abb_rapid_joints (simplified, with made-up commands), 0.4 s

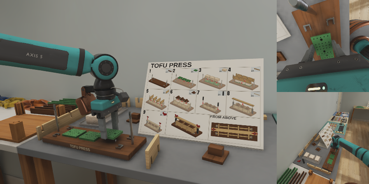R joints 28 -2 108 1 74 -129, 563 -262 906, 0 1 -100, -98 -20 -1, 57. Base. Camera 126 -773 1185, 75 63 -22, 63 -77 -7
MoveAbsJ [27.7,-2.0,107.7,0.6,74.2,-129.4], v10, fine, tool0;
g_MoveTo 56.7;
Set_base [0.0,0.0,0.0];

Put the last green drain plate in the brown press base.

MoveAbsJ [27.8,-2.2,108.3,0.5,73.8,-129.8], v20, fine, tool0;
g_MoveTo 46.8;
Set_base [0.0,-0.1,0.0];
